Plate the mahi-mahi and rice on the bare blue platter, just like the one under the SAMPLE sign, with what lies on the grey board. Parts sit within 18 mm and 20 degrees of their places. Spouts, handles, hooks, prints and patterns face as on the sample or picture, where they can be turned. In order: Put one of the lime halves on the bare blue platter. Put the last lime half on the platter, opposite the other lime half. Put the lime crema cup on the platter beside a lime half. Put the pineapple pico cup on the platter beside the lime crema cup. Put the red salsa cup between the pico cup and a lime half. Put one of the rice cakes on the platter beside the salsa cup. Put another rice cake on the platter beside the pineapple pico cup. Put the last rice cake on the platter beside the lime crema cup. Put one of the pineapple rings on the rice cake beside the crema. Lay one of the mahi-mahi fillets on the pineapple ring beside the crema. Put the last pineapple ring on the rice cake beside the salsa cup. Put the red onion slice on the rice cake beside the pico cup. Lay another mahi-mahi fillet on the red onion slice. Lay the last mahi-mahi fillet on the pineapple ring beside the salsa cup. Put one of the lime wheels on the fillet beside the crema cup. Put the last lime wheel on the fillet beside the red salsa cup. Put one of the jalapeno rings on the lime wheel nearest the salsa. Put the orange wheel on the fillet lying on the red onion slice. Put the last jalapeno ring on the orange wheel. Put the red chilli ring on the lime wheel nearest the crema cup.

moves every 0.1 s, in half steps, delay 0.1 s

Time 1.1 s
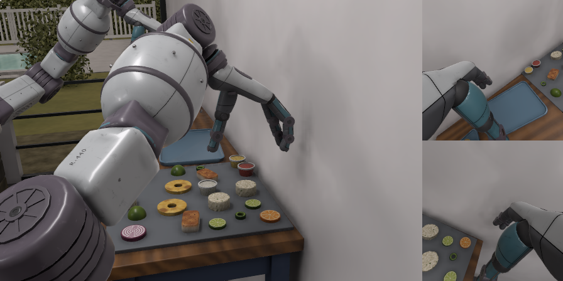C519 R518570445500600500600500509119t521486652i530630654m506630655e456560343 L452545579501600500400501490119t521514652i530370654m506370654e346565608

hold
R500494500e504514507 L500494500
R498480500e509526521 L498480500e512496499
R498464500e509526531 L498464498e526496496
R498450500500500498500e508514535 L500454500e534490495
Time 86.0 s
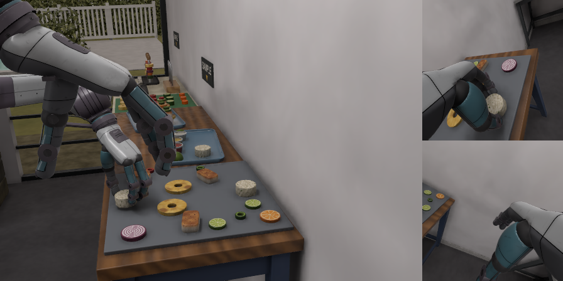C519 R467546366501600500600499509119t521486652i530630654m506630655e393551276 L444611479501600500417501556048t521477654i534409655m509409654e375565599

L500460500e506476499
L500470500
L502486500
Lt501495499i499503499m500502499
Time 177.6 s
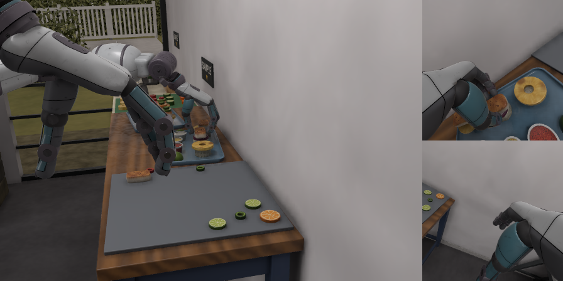C519 R467546366501600500600499509119t521486652i530630654m506630655e393550276 L487606591501600500401501489040t521473654i534413654m509413654e348548607

L500490500t500503499i500496500m500496500
L500478500i500496500m500496500
L500466500t500503500
L497454495500504500500
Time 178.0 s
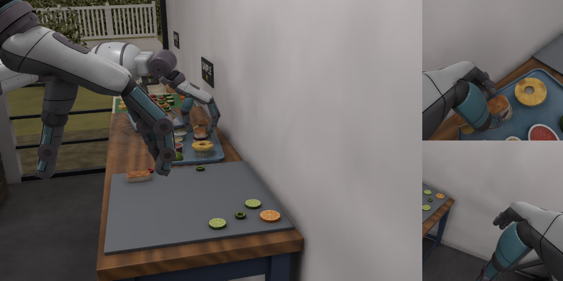C519 R467546366501600500600499509119t521486652i530630654m506630655e393550276 L487604591501600500401501489049t521477653i534408654m509407655e348548607

L490444484500512500500
L481442469500522502500
L473448453500532500500
L464464438500538500500
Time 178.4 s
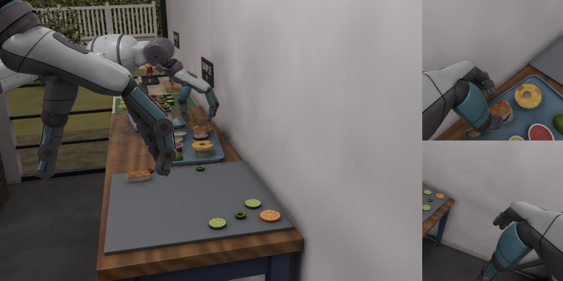C519 R467546366501600500600499509119t521486652i530630654m506630655e393550276 L485592588501600500400501497052t521479653i534406654m509406655e346547607

L460478431498538500500
L460490429498540502500
L457498427498540502500
L457502427498540502500
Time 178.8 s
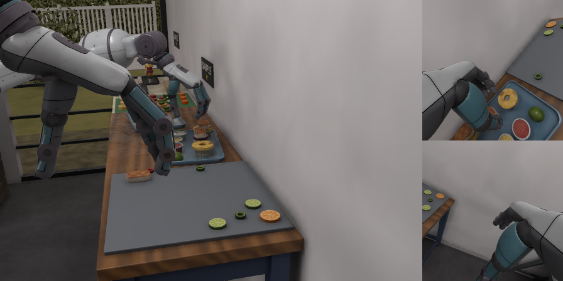C519 R467546366501600500600499509119t521486652i530630654m506630655e393550276 L477587574501600501403501525052t521479653i534406654m509406655e343547608

Re502500500 L457500427498540502500e492496500
L459500427498540500500e496494501
Re505504503 L459500425498540500500
L457502425497540503500
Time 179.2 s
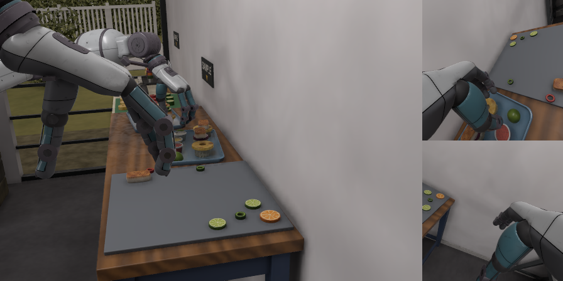C519 R467546366501600500600499509119t521486652i530630654m506630655e393550276 L468587559501600501415501552052t521479653i534406654m509406655e340547608

L457502427497540503500
L457502427498540502500
L457502427498540502500
L459506427498540502500e518492496
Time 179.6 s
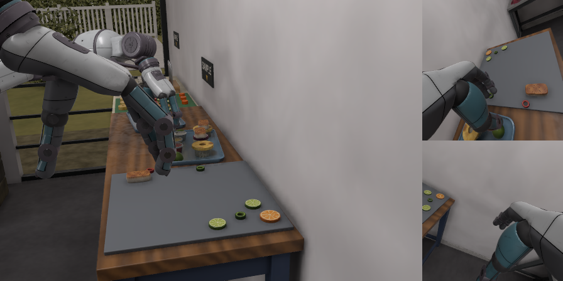C519 R467546366501600500600499509119t521486652i530630654m506630655e393550276 L459587543501600500433500574052t521479653i534406654m509406655e341547608

L459512427498540502500e520492498
L460522431498538502500e522496497
L463538436498538502500e526500496
L470552447498536500500
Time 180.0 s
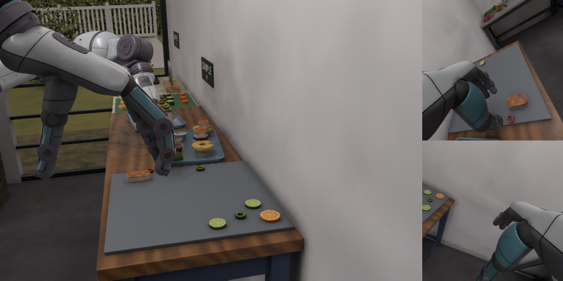C519 R467546366501600500600499509119t521486652i530630654m506630655e393550276 L450589528500600500457500590052t521479653i534406654m509406655e345546608

L477562462498528500500
L485562477498518502500
L491554488
L497542495
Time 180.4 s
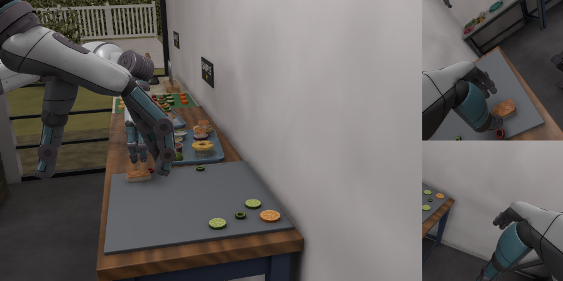C519 R467546366501600500600499509119t521486652i530630654m506630655e393550276 L445601519500600500477500597052t521479653i534406654m509406655e350548607

L500530498
L500518500
L500508500
hold
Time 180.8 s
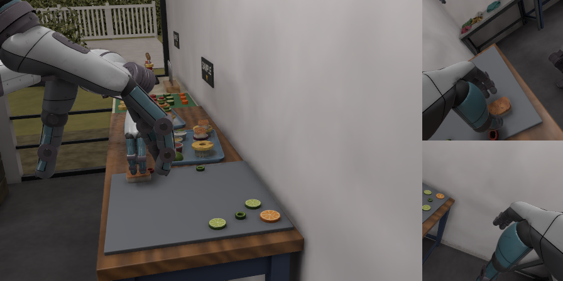C519 R467546366501600500600499509119t521486652i530630654m506630655e393550276 L445608518499600500477500597052t521479653i534406654m509406655e350549607

hold
L502516498500502498500
L501532496500506498500t500497500i500501500m500502500
L500532498t500495500i500505500m500505500
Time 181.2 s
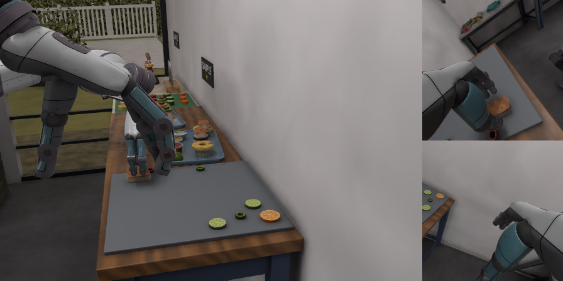C519 R467546366501600500600499509119t521486652i530630654m506630655e393550276 L445609518500600499478501597052t521479653i534406654m509406655e350550607

L500522500t500495499i499501500m500502499
L500512500t500498500m500501500
Lt500501500i500499500
Lt500498500i500502500m500502500
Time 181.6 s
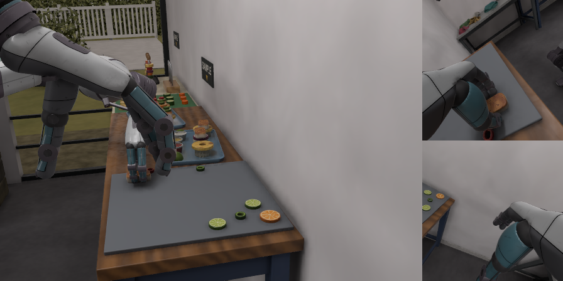C519 R467546366501600500600499509119t521486652i530630654m506630655e393550276 L445615518500600499480501598045t521474653i533408654m509409654e351551607

Lt500499500i500501500m500501500
Lt500496500i500503500m500504500
Lt500496500i500504500m500505500
Lt500496500i500504500m500505500
Lt500496500i500504500m500504500
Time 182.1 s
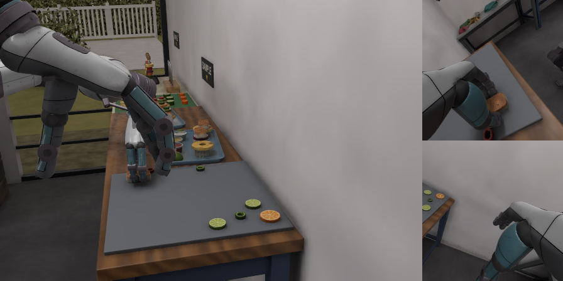C519 R467546366501600500600499509119t521486652i530630654m506630655e393550276 L445615518500600499480501598039t522471653i534411654m509413654e351551607

Lt500501500i500504500m500499500
Lt500499500i500499500m500501500
Lt500496499i500500499m500502499
L500498500t500495499
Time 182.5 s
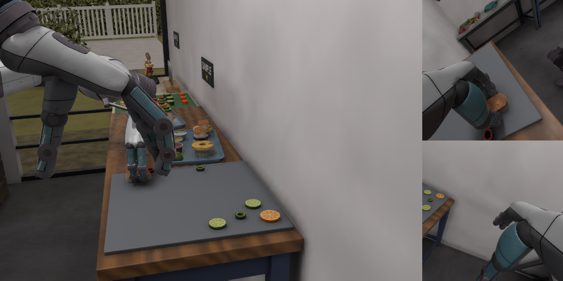C519 R467546366501600500600499509119t521486652i530630654m506630655e393550276 L445615518500600499480501598037t521471654i534414655m509414655e351551607

L500492500i500501500
L500486500
L500474500i500502500e502486500
L500464500
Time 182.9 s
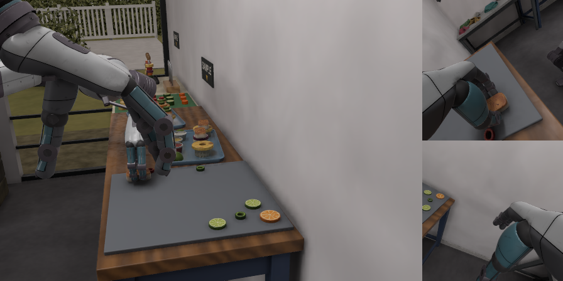C519 R467546366501600500600499509119t521486652i530630654m506630655e393550276 L445613518500600499480501598036t522470653i534413654m509414654e351551607

L500460500
L500466500
L500478500
hold
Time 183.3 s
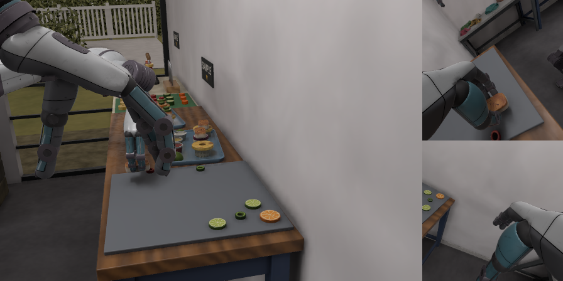C519 R467546366501600500600499509119t521486652i530630654m506630655e393550276 L445605518501600499480501598036t522470653i534413654m509414654e351548607

hold
hold
L500492500
L502480502500498500500
L505468503500492500500
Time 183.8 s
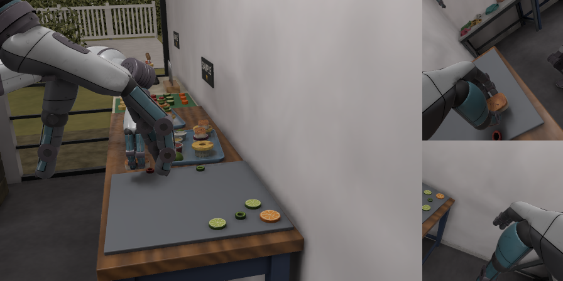C519 R467546366501600500600499509119t521486652i530630654m506630655e393550276 L445604518500600499480501598036t522470653i534413654m509414654e351548607

L508460507500482500500
L514452515500472500500
L522450524500464500500
L532454534500462500500
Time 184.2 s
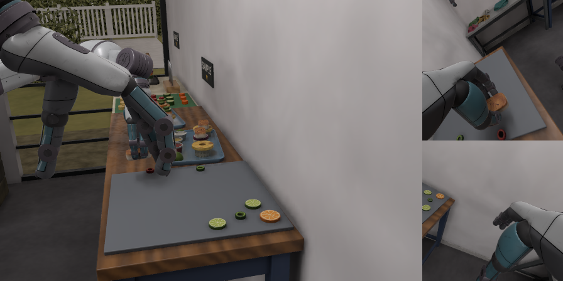C519 R467546366501600500600499509119t521486652i530630654m506630655e393550276 L447596520500600499468501595036t522470653i534413654m509414654e349547607

L538464543502460500500
L543476548502460500500
L546486551500460500500
L547494553500460498500
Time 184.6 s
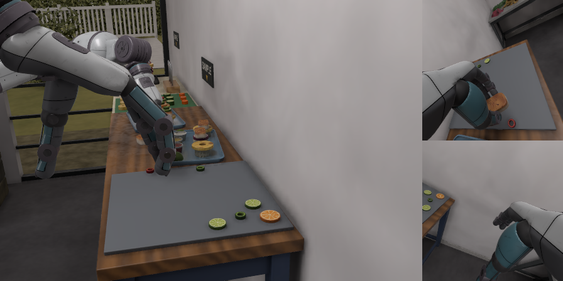C519 R467546366501600500600499509119t521486652i530630654m506630655e393550276 L454588528500600500442500582036t522470653i534413654m509414654e346546608

L547498553502460498500
L546500551502460500500e500494498
L548500551502460500500e505490497
L548500553502460498500
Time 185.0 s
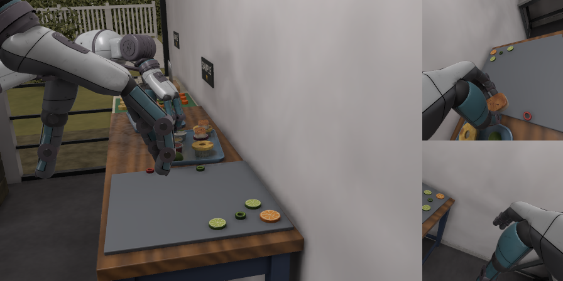C519 R467546366501600500600499509119t521486652i530630654m506630655e393550276 L464587539500600499421500561036t522470653i534413654m509414654e345546608

L546502551502460498500
L547502553502460500500
L547502553502460500500
L548506551502460500500
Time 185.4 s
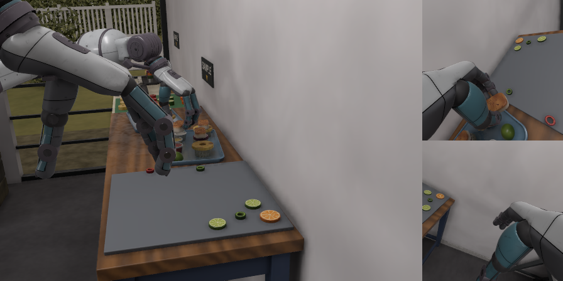C519 R467546366501600500600499509119t521486652i530630654m506630655e393550276 L474587551500600499406500535036t522470653i534413654m509414654e347545607

L548512549504460499500
L546520549504460499500
L541528548502462498500
L535538537502468498500e518500496
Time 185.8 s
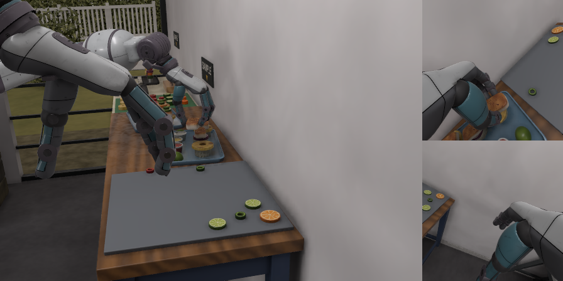C519 R467546366501600500600499509119t521486652i530630654m506630655e393550276 L484589562500600499400500506036t522470653i534413654m509414654e352544606

L524546527502478500500e516500497
L514546515502488500500e510502498
L505542505
L500530500
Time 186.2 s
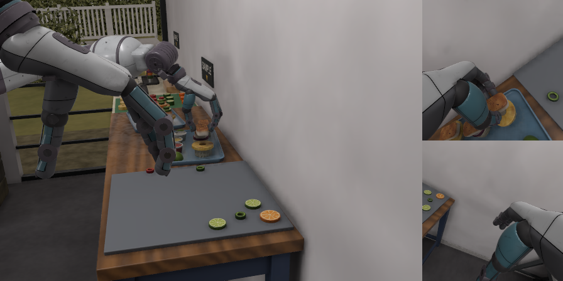C519 R467546366501600500600499509119t521486652i530630654m506630655e393550276 L490597568500600499401500489036t522470653i534413654m509414654e356545606

L500518500
L500508500
hold
hold
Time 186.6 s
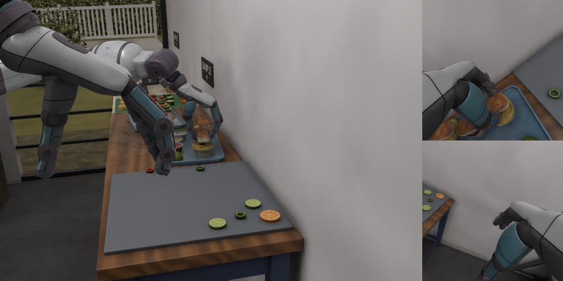C519 R467546366501600500600499509119t521486652i530630654m506630655e393550276 L490602568500600500401500488036t522470653i534413654m509414654e356546606

hold
L500508500
L500516500
L500518500
L500514500t501498500
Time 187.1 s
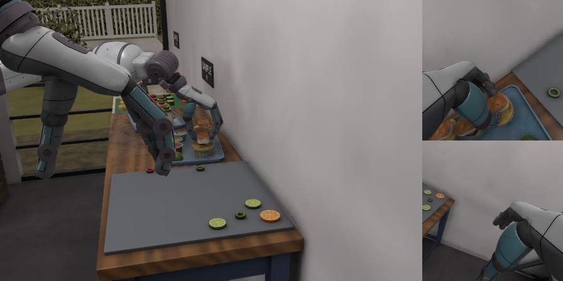C519 R467546366501600500600499509119t521486652i530630654m506630655e393550276 L490604568500600500401500489036t522470653i534413654m509414654e356546606

Lt500499500i500501500m500501500
L500504500t500501500i500499500m500499500
hold
Lt500501500i500498500m500499500
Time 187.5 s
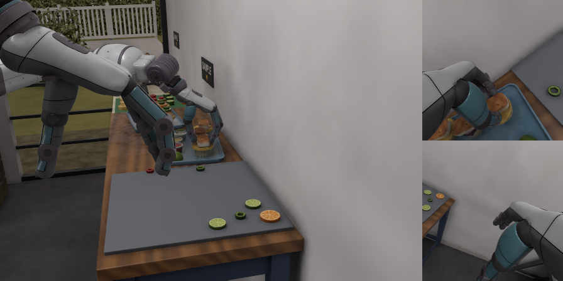C519 R467546366501600500600499509119t521486652i530630654m506630655e393550276 L490606568501600500401501489037t522471653i534413654m509414655e356547606

Lt500501500m500499500
Lt500503500i500497500m500497500
Lt500504500i500497500m500496500
Li500498500m500496500
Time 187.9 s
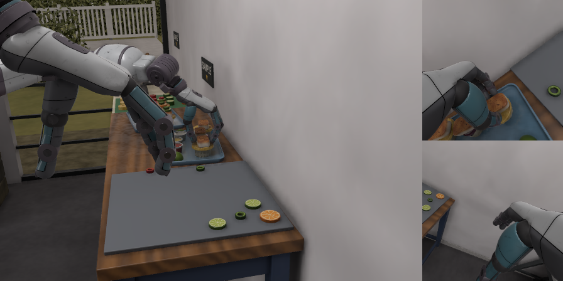C519 R467546366501600500600499509119t521486652i530630654m506630655e393550276 L490606568501600500401501489041t522472653i534411654m509412655e356547606

hold
L500494500t500502500i500498500m500498500
L498486500t500503500i500497500m500497500
L500472498m500498500
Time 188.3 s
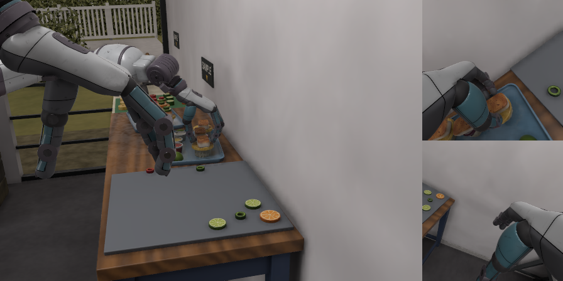C519 R467546366501600500600499509119t521486652i530630654m506630655e393550276 L490605568501600500401501489047t521475653i534408654m509408655e356547606

L500456498
L502442483
L504434462e517478494
L508440433502502500500e536472488
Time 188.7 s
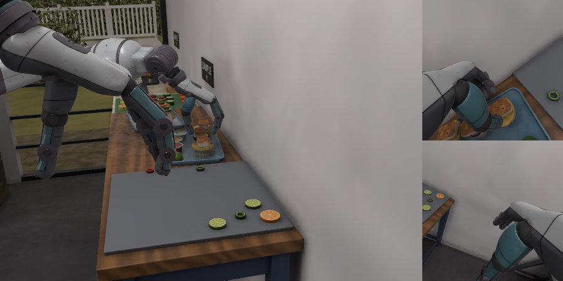C519 R467546366501600500600499509119t521486652i530630654m506630655e393550276 L490597567501600500401501488052t521478653i534406654m509406655e356545606

L512456403e550476485
L514478384500504502500e561480480
L514490378e565476478
L512500377500504500500
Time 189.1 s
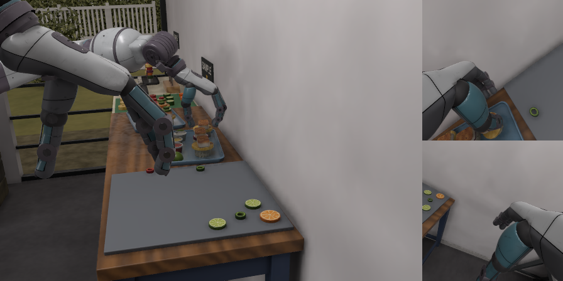C519 R467546366501600500600499509119t521486652i530630654m506630655e393550276 L492587548501600500400501490052t521478653i534406654m509406655e365540603

L514498376
L514500376500504500500e576482465
L512502377e581480458
L512502377500504500500e580480454
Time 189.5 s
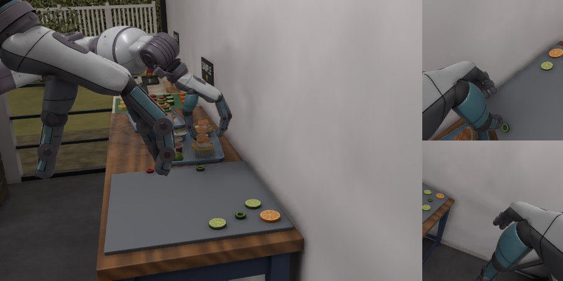C519 R467546366501600500600499509119t521486652i530630654m506630655e393550276 L495587522501600500400501492052t521478653i534406654m509406655e381536596

L514500376e583478447
L514502376500504500500e582480443
L514500376e582482437
L512502379500504500500e580486433
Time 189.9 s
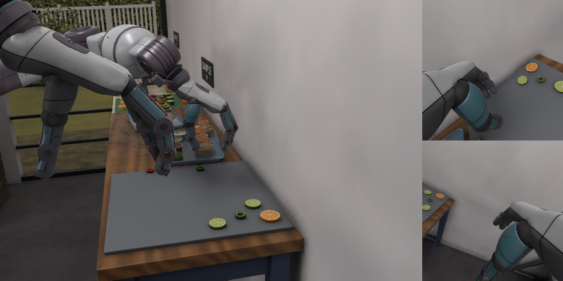C519 R467546366501600500600499509119t521486652i530630654m506630655e393550276 L497587495501600501400501495052t521478653i534406654m509406655e399532585

L514500376e580484425
L512514379e579496421
L512530385500504500500e573506423
L510554404e560518436
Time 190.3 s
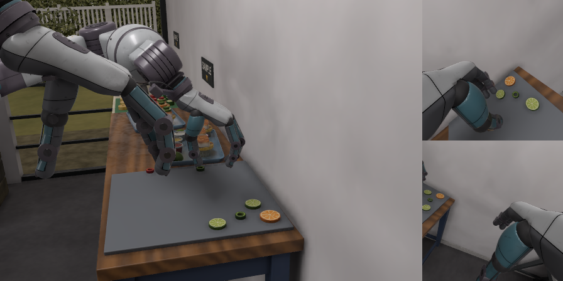C519 R467546366501600500600499509119t521486652i530630654m506630655e393550276 L500588469500600501400500497052t521478653i534406654m509406655e416529569

L507570431e545526451
L503578458498502498500e530534469
L502570479
L501554494
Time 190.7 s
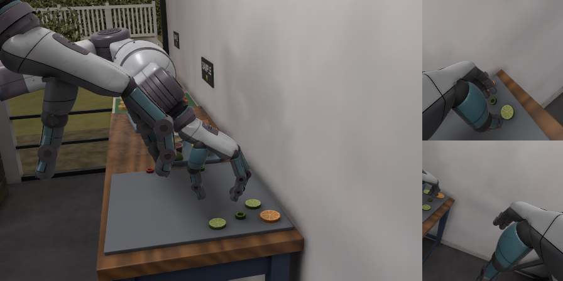C519 R467547366501600500600499509119t521486652i530630654m506630655e393550276 L502602453500600501400500499052t521478653i534406654m509406655e427534557

L498542498
L500522498
L500510500
hold
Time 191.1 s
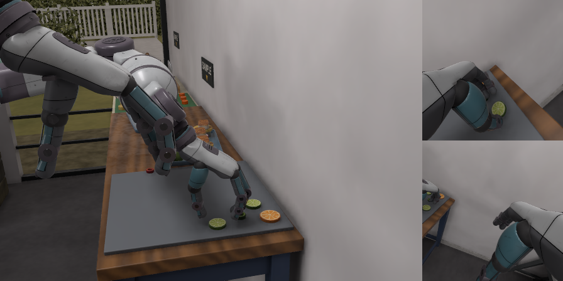C519 R467546366501600500600499509119t521486652i530630654m506630655e393550276 L502611452500600500400500499052t521478653i534406654m509406655e428539556

hold
L500498500
hold
hold
L500504500500498500500
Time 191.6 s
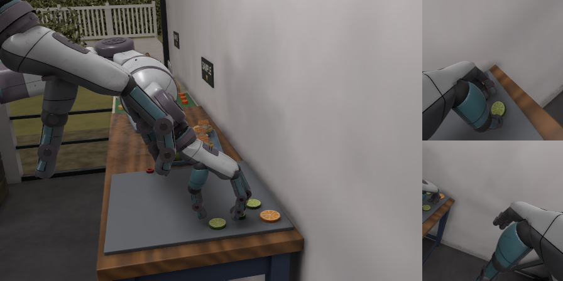C519 R467546366501600500600499509119t521486652i530630654m506630655e393550276 L502611452500600500400500499052t521478653i534406654m509406655e428539557

L500508502
L502510502500498500500
L502510502
L500510502
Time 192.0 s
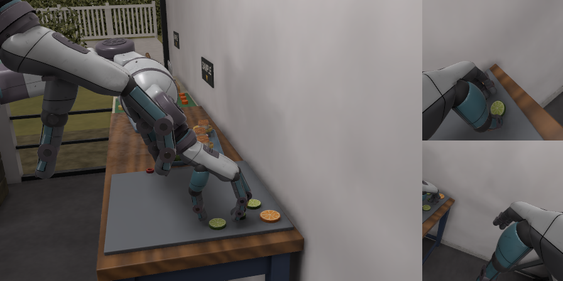C519 R467546366501600500600499509119t521486652i530630654m506630655e393550276 L502612452500600500400500498052t521478653i534406654m509406655e428540556

L500510500
L500510500e502500498
L500510500e502500498
L500508500e502502498
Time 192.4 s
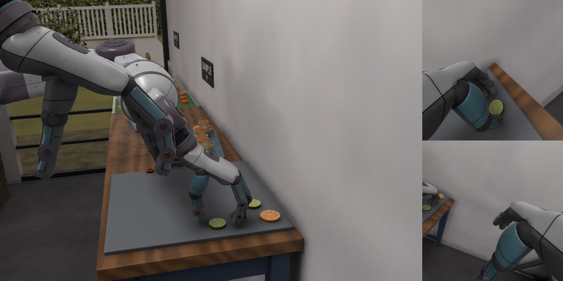C519 R467546366501600500600499509119t521486652i530630654m506630655e393550276 L502615452500600500400500498052t521478653i534406654m509406655e428541556

L500508500e502502498
L500508500
L500500500
hold
hold
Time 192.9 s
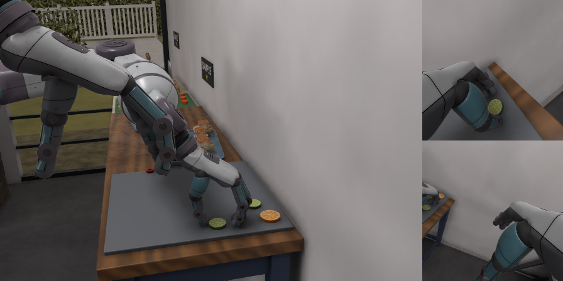C519 R467546366501600500600499509119t521486652i530630654m506630655e393550276 L502615452500600500400500498052t521478653i534406654m509406655e429541556

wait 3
L500506500
L500510500t500497500i500501500m500502500
Lt500494500i500505500m500505500
Li500508500m500505500
L500510502i500504500m500505500
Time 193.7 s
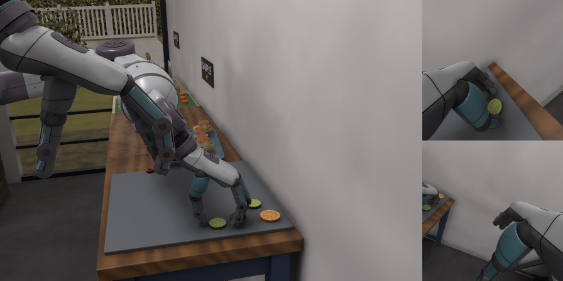C519 R467546366501600500600499509119t521486652i530630654m506630655e393550276 L502616452500600500400500498047t521476653i534409654m509409655e429542556

Lt500495500i500504500m500505500
Lt500495500i500504500m500504500
Lt500495500
Lt501498500i499500500
